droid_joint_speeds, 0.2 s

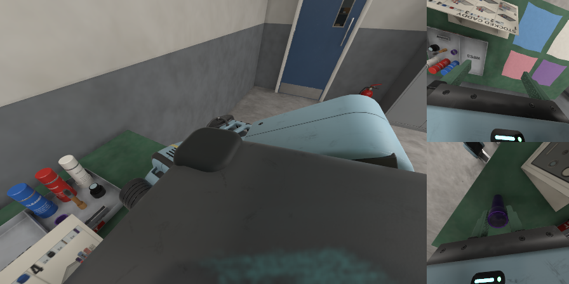R joints 64 46 -83 128 -120 91 -63, 296 -172 94, 0 0 -100, 60 80 0, 37. L joints 114 35 -76 69 94 -116 37, 525 273 463, 0 0 -100, 0 100 0, 110. Torso joints 512. Base. Head -63 41. Camera 57 -75 645, 34 -67 -66, -89 -45 0

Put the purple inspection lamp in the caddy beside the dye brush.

[0.14, 0.05, 0.13, 0.13, 0.23, 0.14, 0.03, 1.00, 0.00, 0.00, 0.00, 0.00, 0.00, 0.00, 0.00, 0.00, 0.000, 0.000, 0.000, 0.00, 0.00, 0.00]
